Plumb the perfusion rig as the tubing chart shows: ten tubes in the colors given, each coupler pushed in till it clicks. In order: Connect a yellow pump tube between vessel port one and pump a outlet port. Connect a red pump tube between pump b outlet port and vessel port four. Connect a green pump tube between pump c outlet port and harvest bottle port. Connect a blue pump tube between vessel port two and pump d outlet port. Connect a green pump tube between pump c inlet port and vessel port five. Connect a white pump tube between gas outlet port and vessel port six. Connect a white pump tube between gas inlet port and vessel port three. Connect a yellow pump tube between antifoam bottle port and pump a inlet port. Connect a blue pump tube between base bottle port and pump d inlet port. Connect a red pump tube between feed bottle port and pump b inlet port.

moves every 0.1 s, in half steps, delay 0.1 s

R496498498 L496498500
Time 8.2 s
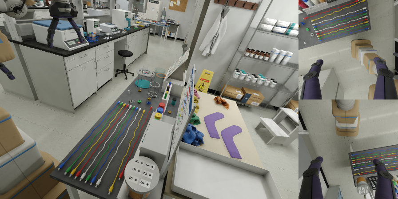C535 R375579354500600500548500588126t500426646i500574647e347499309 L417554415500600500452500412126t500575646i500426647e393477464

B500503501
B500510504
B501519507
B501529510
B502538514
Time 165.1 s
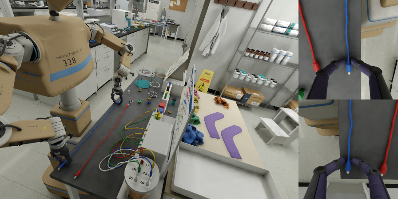C535 R420687352500600501595500470012t500486646i500515646e410584308 L462687489500600500405500530011t500514646i500486647e470588534

R498500498t500504500i500496500 Lt500494500i500505500
Rt500504500i500496500 Lt500495500i500505500
Rt500502500i500501500 Lt500499499i500501499
Rt500504498i500493497 L500504502t500492497i500511496
Rt500510495i500485493 Lt500487494i500519491
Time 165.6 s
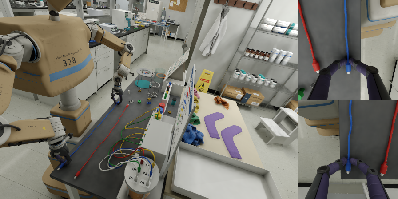C535 R420687352500600501595501470005t500490646i500512646e410584307 L462687489500600500405500530004t500510646i500490647e470588534

Rt500514493i500479489 L500502502t500483492i500524488
R500494502i500480490 L500498502
R502488502 L500492500
R506468506498496500500t500510495i500484492 L506474494496498500500
R512448512498490498500t500506498i500490496 L512454488490494498500t500486494i500520490
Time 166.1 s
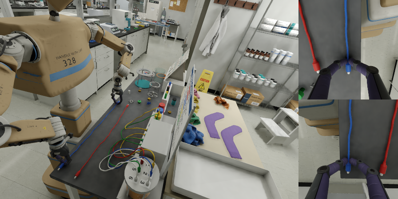C535 R420686352500600501596501471001t500491645i500509645e411583307 L462686489500600500405500530001t500508646i500491646e470587535

R528428517498478496500t500503499i500494498 L528438483478486496500t500490496i500514494
R544414521498464496500 L547428475468480491500t500491497i500513495
R558408523496454494500 L563426471460474491500t500491496i500514494
R568408523496452494500t500505498i500492497e567442525 L573430468456472489500t500490495i500516493
R577414526496452494500e571428532 L579434468454472489500
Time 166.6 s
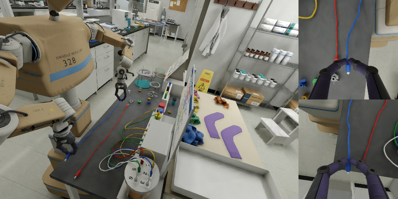C535 R431666357504600500600496499002t500491645i500510646e422572310 L474669482508597475401511512001t500508646i500491647e465579550

R583422526496450494500t500507497i500490496e565420535 L581438466454474489500t500488494i500518491
R589432526496450494500i500488495e555422535 L585442466454474489500t500487494i500519491
R597440526496450492500i500489495e547438539 L587444466454472489500t500486493i500520490
R601454526496452492500t500506498i500491497 L587448466454472489500t500485493i500521489
R607466528496450492500 L589450464452470487500t500485492i500523488e488516506
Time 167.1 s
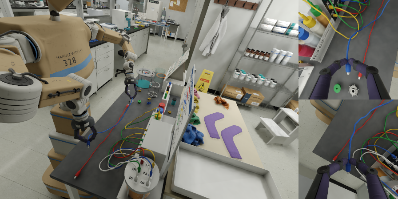C535 R455648364511599500590490543002t500491645i500509646e436555319 L497654472527578444404519481001t500508646i500491647e458578559

R607482528498452492500 L589454462454470487500t500484492
R611498530498450492500t500507497i500489496 L591458458454472487500
R607516528498450492500t500509496i500487494 L591464458454472489500
R603532526496452492500t500511495i500485493 L589468458454472489500
R590546522496456492500t500512495i500483492 L583476460458472489500
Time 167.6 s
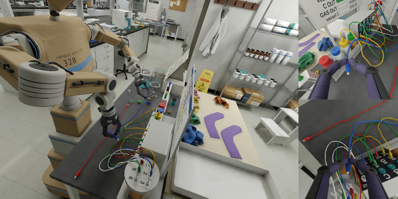C535 R484647371516599503562488577001t500491646i500509646e446556332 L522642461550548428414514450001t500508646i500491647e459587554

R576552518498458490500t500514493i500481490 L577484460462474489500e513556438
R558556513498464492500t500515493i500479489 L567496463466478491500e513554432
R544556509498468492500 L557506465470482493500
R530548507498478494500 L541516473478486496500
R518540504500486496500 L526522479486490496500
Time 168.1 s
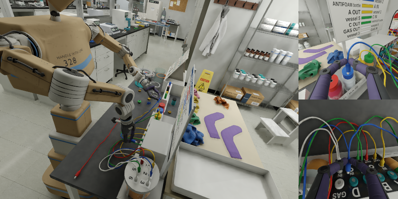C535 R502661376519598507532487594001t500491646i500509646e452565343 L542640453566521428426502433001t500508646i500491647e461600539

R508528502500492498500 L514520484
R502520500 L504516490498498500500
R500510500 L502510494498498500500
R498504500
R498500500t500510496i500486494
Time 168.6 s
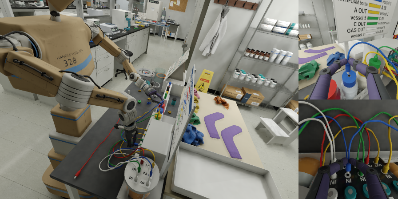C535 R505667377520598508527486595001t500491646i500509646e452568345 L545644450569517429428499430001t500508646i500491647e461604533

Rt500505498i500492497 L496498500
hold
hold
R496498498
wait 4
R496496498 L496496498
hold
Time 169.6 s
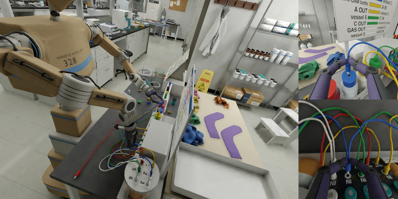C535 R505667377520598508527487595002t500491646i500509646e452569345 L545644450569517430429499430001t500508646i500491647e461604533

hold
hold
R506496498 L494504498
R514494496 L494512496
R512498496 L496512496
R508502496 L500506496
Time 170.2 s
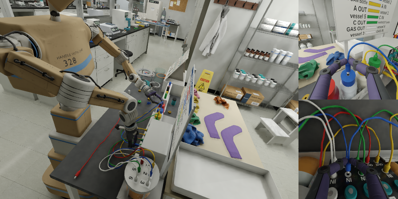C535 R507667376520598508527487595002t500491646i500509646e453569347 L545646449569517429428499430001t500508646i500491647e460605531

R504504498 L502504496t500488494i500518491
R504502498 L502504494t500492497i500512495
R504500498 L500502496t500494497i500509496
R504498498 L498502498
R502494498t500507497i500490496 L496502504t500493497i500511496
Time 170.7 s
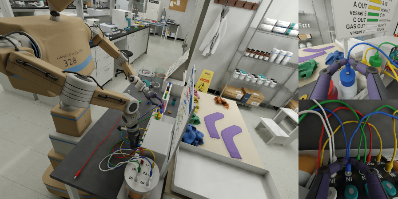C535 R509668376520598508527487595002t500491646i500509646e453570349 L546648448569517429429499430001t500509646i500490647e460606529

R502488496t500508497 L492500506t500492497i500512495
R502484496t500509496i500488494 L490500510t500491496i500513494
R502484496t500508496i500488495 L490502510t500492497i500511495
Rt500506498i500492497 Lt500494497i500509496
R502492498
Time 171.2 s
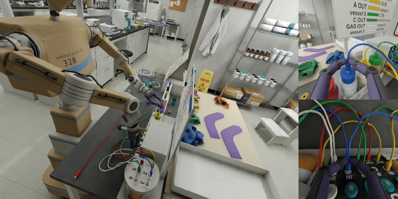C535 R509667375519598508527487595001t500491646i500509646e453569348 L544648450569517430429500430001t500509646i500491647e459606530

hold
hold
R506496496 L498506500
R510496496 L498512500
R516494494 L498518500
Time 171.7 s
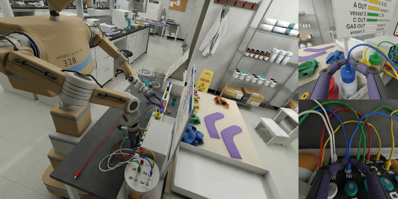C535 R509667375519598508527487595002t500491646i500510647e453569349 L545649450569516430429500430002t500509646i500491647e459607530

R522494492 L496524500
R524494493 L496530502
R528492491 L496532502
R530492491 L498536502
R532494491 L498540502
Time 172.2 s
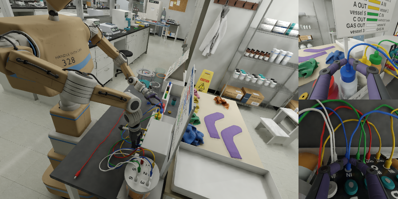C535 R510666375518598509527487595002t500491646i500509647e454570353 L544650450569514429429500430001t500509646i500490647e459608526

R532496489 L498540502
hold
R518496492 L496522500t500493498i500511496
R510496496 L496510500t500492497i500513495
R504498498 L496502498
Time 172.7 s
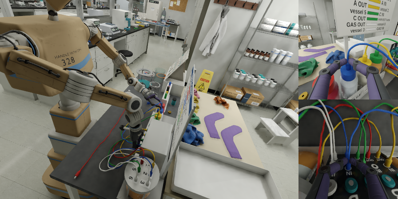C535 R511666375518598509527487595002t500491646i500510647e454570353 L545651450569515429429500430001t500508646i500490647e459608526

R498496498 L496496498t500490496i500515494
R498496498 L496496498t500494498i500510497
L496496498
hold
hold
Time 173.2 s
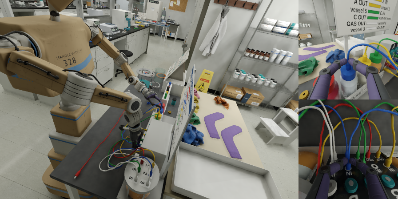C535 R511666375519598508527487595002t500491646i500510647e454569350 L544651450569517430429499430001t500508646i500490647e459607529

R498498500 Li500510496
R496498500t500503498i500495498 L498496500t500497498i500506497
Rt500497499i500502499 L498494500t500504499i500499498
R494498500t500493500i500506500 L496492500t500508499i500494499
R492494500t500492500i500507500 L494492502t500508500i500493500
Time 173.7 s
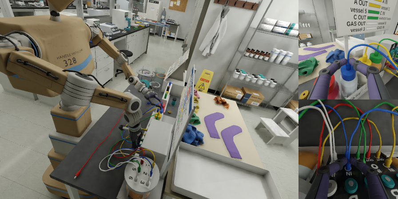C535 R511666375520598508527487595007t500488646i500511646e453569349 L545651450569517430429499430007t500512645i500489646e459607530

R492488500 L490492506
R484472496500504500500t500498500 L478486518504502500500
R472460489500512502500i500501500 L463476529510506502500i500499500
R450454479502526504500e485466454 L447460539524516507500
R435458473504540506500 L435450543538524509500t500499500
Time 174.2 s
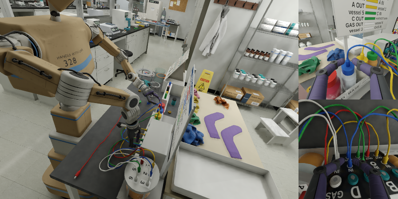C535 R505659373520598506537487592017t500483646i500517646e451564342 L537646456565525428425504434017t500517646i500483647e458601542

R423466466504550508500 L427446544546528511500
R415476460504556508500 L419448544550532513500
R413486458504556508500 L415456540550532515500
R411494458504556510500 L409468542552532515500
R411500460504556510500e465504457 L407488540552532515500
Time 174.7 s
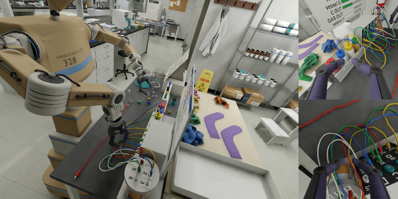C535 R484654363515599501576487564017t500483646i500517646e441562325 L516636467542561433410518460016t500516646i500483647e457577560

R411504460504556510500e463504459 L407508538552532515500
R413508460504556508500e461506461 L413530534552532515500
R413514460504556508500 L419548530552532515500
R415518460504554510500 L429562525552532515500e553490439
R417522462504554510500 L438572521552530515500e558498425
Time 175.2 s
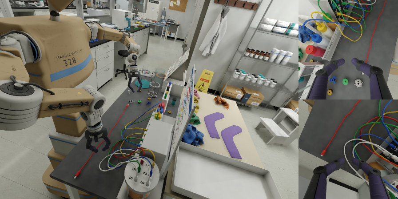C535 R461657352508600499598493519017t500483646i500517646e429564314 L494646476517589458402517495016t500516646i500483647e464570555

R425528464502552508500 L450576515550528513500e556512415
R431532469502548506500 L458576511546526511500e550520407
R444536477502540506500 L470568509540522509500e540522411
R456536483502534506500 L478558506534520509500e530522417
R472536487502526504500 L484550504524514507500e519520434
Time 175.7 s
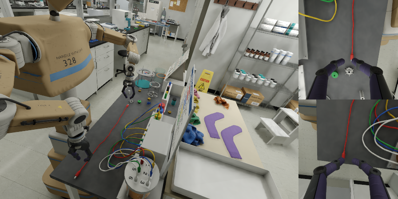C535 R445667344501600499597499476017t500483646i500517646e419569308 L484666480501600495403503523016t500516646i500483647e475575534

R482530494502516502500 L490538504516508504500e509520456
R488524498 L492528504508504502500e503518474
R494516500500502500500 L496518502e500510486
R498508502 L498510502
R498502504 L498504502
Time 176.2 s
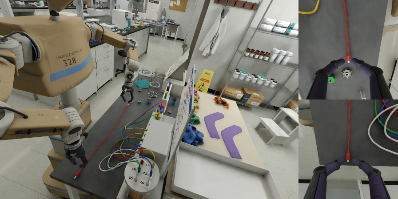C535 R443673343500600500596500471017t500483646i500517646e417572307 L483672481500600500403500525016t500516646i500483647e476578527

R498500502 L498502502
hold
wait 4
R500496504
L498498504
hold
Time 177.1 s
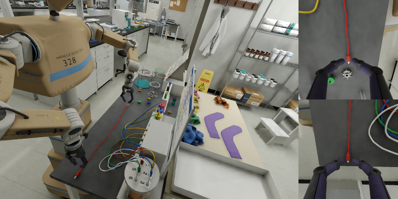C535 R443673344500600500596500471017t500483646i500517646e418572308 L483673481500600500403500525016t500516646i500483647e476578528

L498498502
hold
R498498502
R498504502 L498504502
R498512502 L498512502
R498522502 L498524502500502500500
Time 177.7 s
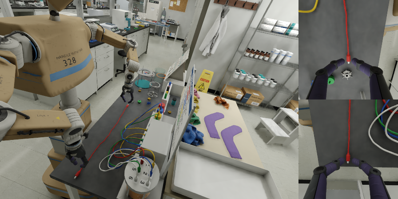C535 R443675344500600500596500471017t500483646i500517646e418573308 L483674481500600500403500525016t500516646i500483647e476579527

R498530504 L498532502
R498536502 L498538502
R498534502 L498536502500500498500
R498528502 L496528502
R498520502 L498520500
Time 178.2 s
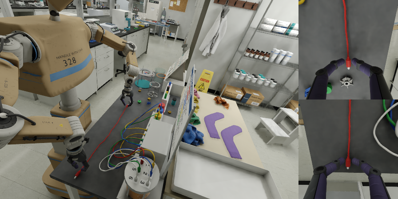C535 R443684344500600500596500471017t500483646i500517646e419578310 L483684481500600500403500526016t500516646i500483647e474585525

R498516502 L498518502
R498514502 L498516502
R498510500 L498510502
R498504502
hold
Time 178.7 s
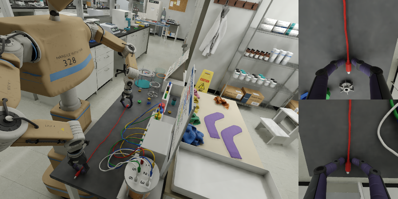C535 R443687344500600500596500471017t500483646i500517646e419580311 L483687481500600500403500526016t500516646i500483646e474587525

hold
R498500500t500504500i500496500 L498502502t500496500i500504500
hold
Rt500505500i500496500 L498502504t500496500i500504500
Rt500504500i500496500 Lt500496500i500504500
Rt500504500i500496500 Lt500496500i500504500
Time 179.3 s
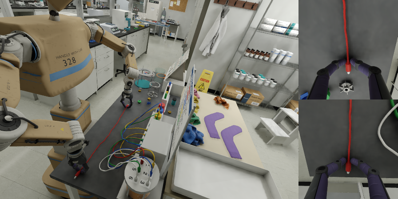C535 R443687344500600500596500471008t500488646i500512646e419580311 L483687481500600500403500526008t500512646i500487646e474587525

Rt500504500i500496500 L500502502i500504500
Rt500504500i500496500 Lt500501500i500500501
R498498500t500501500i500499500 Lt500496498i500507497
R498496500t500505497i500492496 L498498502t500490495i500515493
R500488502500498500500t500512495i500483492 L498490500t500485494i500520490
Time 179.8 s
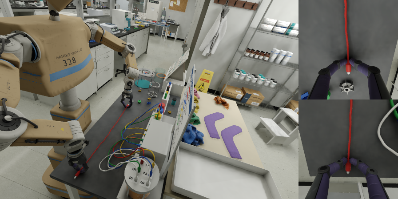C535 R443687344500600500596500471003t500490646i500510647e419580311 L483687481500600500403500526002t500510645i500491646e474587525

R502468508500494498500t500514494i500480491 L502472498496496498500
R506446516500490498500t500508497i500488495 L508452494490492496500t500488495
R515424524496478496500t500505498i500492497e522462500 L520438492480482492500t500492497i500513495
R525410535494464494500e536454509 L532432491468474485500t500497499i500507498e486470572
R539406545494456492500e548452519 L544430491460468481500e474474583
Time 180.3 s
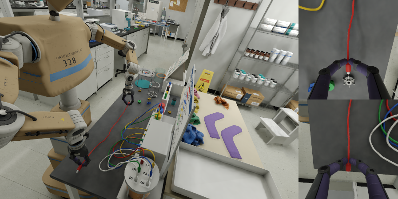C535 R446672348503600499599497487002t500491646i500510646e422573310 L487675479507599487401509514002t500509646i500491646e473581535

R551404553494452492500 L552430489456466481500e466480583
R559412557494452492500 L556436489456464481500e460492573
R565420559494452492500e569440553 L560440489456464481500t500494498i500508497e459498563
R571432564494452492500e569440561 L562442487456466479500t500493497i500509496e461502551
R577442566494452492500i500490496e563454567 L564444487456466479500t500492497i500511496
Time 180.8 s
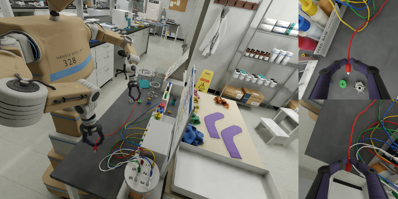C535 R463651363512599497595489530002t500491646i500510646e438558321 L503659475532585458406524476002t500509646i500491646e463578553

R583456570494450492500t500507497i500489496e556470571 L566446487456464479500i500512495
R585470570494452492500t500508497i500488495 L566450487456466479500t500491496i500513494
R590484572494452492500t500509496i500487494 L568454485456464479500t500490495i500515493
R591498570496452490500t500510495i500485493 L570456483456464479500
R589518566496452490500 L572460482456464479500t500488495i500517492
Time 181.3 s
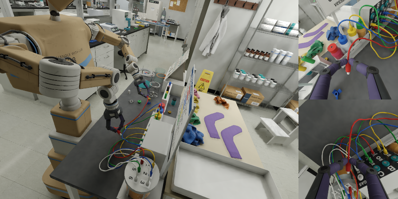C535 R486645382520598499572486568001t500491646i500509646e450554340 L523646471561557445424523439001t500509646i500491646e457584558

R585534560496452490500t500511495i500483492 L572466482458466479500t500488494i500518491
R573548550496456490500t500512494i500482491 L568474481462468481500t500487494i500519490
R561560539496460490500t500513494i500480491 L566480481464470481500t500486493i500521489e509554444
R549562527496464490500t500514493i500479489 L558492481468472483500e511554436
R538560517496468492500t500515493i500478489 L548504481472476485500
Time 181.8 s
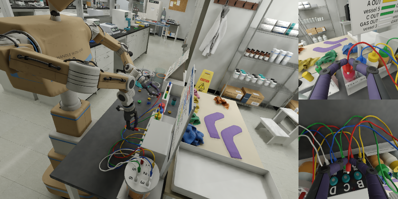C535 R505657395526596504539486591001t500491646i500509646e456563356 L542639468583528451448508415000t500508646i500491646e457597547

R524552509498478494500 L536516483478482490500
R516542504500486496500 L526520485486488492500
R508530500t500511495i500483492 L514520488492494496500t500491496i500514494
R504520500500496498500t500507497i500489495 L506516492496496498500t500495498i500508497
R500510498t500505498i500492497 L502508496
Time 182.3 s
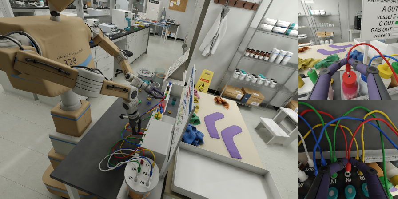C535 R510668397528596506527486595001t500491646i500509646e456570362 L549643465589518457456500410001t500509646i500491646e457606536

R498504498 L500504496
hold
hold
R496498498
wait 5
R496498496 L496496496
hold
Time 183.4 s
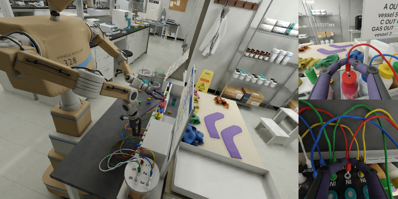C535 R511669397528596506527486595002t500491646i500510647e456571362 L550644465589518457457500410001t500509646i500491647e457606535

hold
R496496498
hold
L496496498
R504492496 L492504498
R510488496 L490512498
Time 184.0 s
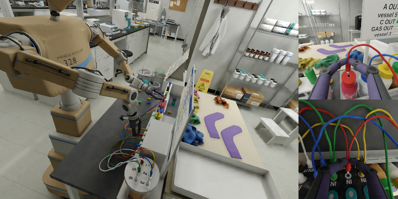C535 R511668397528596506527486595002t500491646i500510647e456571362 L549645465589518457457500410001t500509646i500491647e457607534

R512492496 L494512496
R508498498 L502508496
R504502496 L504504496
R504502496 L502504496
R504502496 L500504496
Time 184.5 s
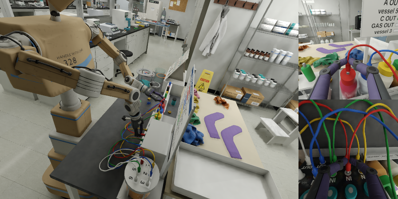C535 R514668396528596506527486595002t500491646i500510647e456572364 L550648464589518457457500410001t500509646i500491647e457608532

R504498498 L498502500
R502492498 L494502502
R500486496t500507497i500490496 L492502504t500493497i500510496
R500482494t500506497i500491496 L490502504t500494498i500508497
R502482494 L490502506
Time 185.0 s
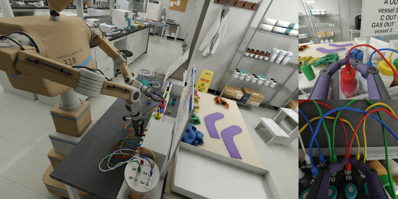C535 R514667396528596506527486595002t500491646i500510647e456571364 L549649465589517457457500410001t500509646i500491647e456609532

R502488496 L492502504
Li500509496
hold
hold
R504496494 L498506498
R510496494 L498512498
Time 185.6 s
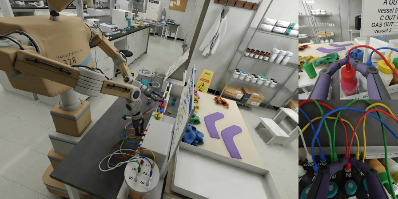C535 R514666396528596506527486595002t500491646i500509646e456570364 L549649465589517457457500410001t500509646i500491647e456609532

R514496492 L498518500
R520494490 L498522500
R522496490 L498526500
R526494489 L496530500e502504484
R528494487 L498534500
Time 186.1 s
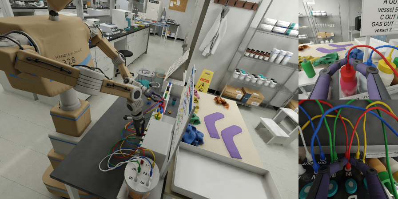C535 R516666395526596507526486595001t500491646i500509646e456572368 L549650465589515457457500410001t500509646i500491646e456610529

R530494487 L500532500
R530496487 L498532498
hold
R516496492 L498522498
R508498494t500507497i500489496 L496512498t500493497i500511496
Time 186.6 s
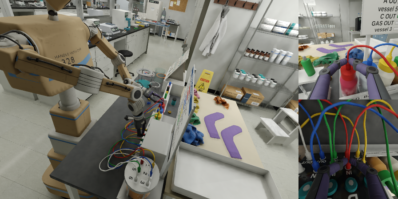C535 R517666395526596507526486595001t500491646i500509646e456572369 L549651465589514457457500410001t500509646i500490646e456610528

R502498496t500506498i500491497 L496504498
R496496498 L496498498t500494498i500509497
L496496498
hold
hold
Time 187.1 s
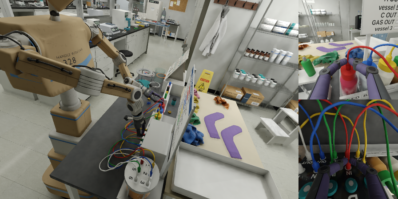C535 R517666395528596506527486595001t500491646i500509646e456571366 L549651465589517457457500410001t500508646i500490647e456609531

R498496498 L498498498
hold
Rt500505498i500492497
R496496498t500501499i500496498 L498496498t500499498i500504497
Rt500493500i500505500 L496494498t500507499i500495499
R494496498t500488500i500511500 L496492498t500512500i500489500
R492496498t500488500i500512500 Lt500512501i500489501
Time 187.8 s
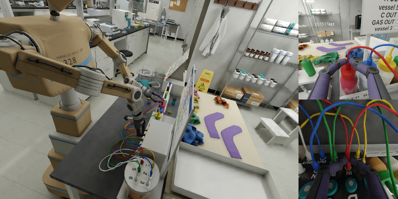C535 R516666395528596506527486595007t500487646i500511646e456571365 L549651465589518457457500410007t500512645i500488646e456609532

R492494500t500493500 L494492502
R492488500t500498500i500504500 L488490504t500502500i500497500
R486472498i500501500 L472480511
R478454496 L456466519
R464436493e499450460 L443440529
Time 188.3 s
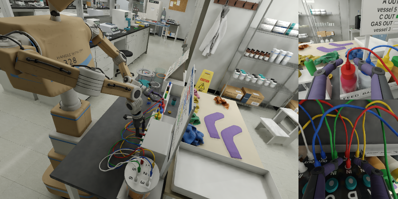C535 R515662395528596506527486595026t500478646i500521646e456567360 L545648467589518457457500410025t500521646i500479646e454607538

R452424491e495440454 L437418535e486458576
R442420489e491442448 L433406539
R436424487e485446452 L433406541e489468540
R432430487 L431424545e467458567
R432438489 L429446551e459462563
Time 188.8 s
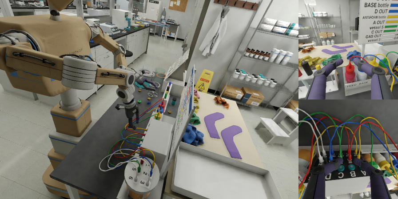C535 R501643393529595506527486595026t500478646i500521646e453551347 L528628477589518458458500409025t500521646i500479646e447596558

R440444491 L431480549
R450454491 L441514541
R460462491 L453526531
R470470493 L465524523
R476478495 L474516515
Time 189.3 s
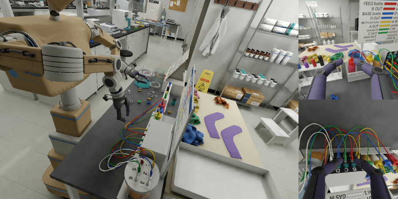C535 R488631391529596506527486595026t500478646i500521646e449543340 L513627488589518457457500410025t500521646i500479646e438593567

R484484498 L480504510
R490490498 L486498506
R492494498
L496496500
R498496498
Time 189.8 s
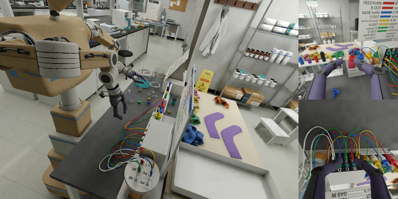C535 R486628390528596506527486595026t500478646i500521646e448542339 L510629490589518457457500410025t500521646i500479646e436592568

R498496498
hold
hold
L496498498
hold
